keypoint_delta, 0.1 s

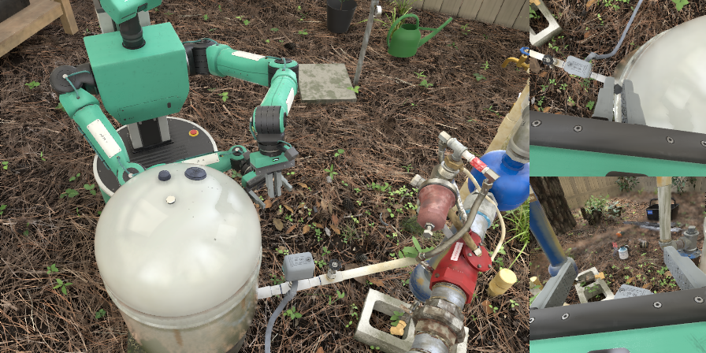R 81 1126 906, 64 7 -76, -77 1 -64, 110. L 62 910 747, 11 92 -38, -92 -5 -38, 10. Camera 1731, 3 75 66, 100 -4 0

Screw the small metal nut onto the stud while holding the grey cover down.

R500500500 L536538517510500502492498494
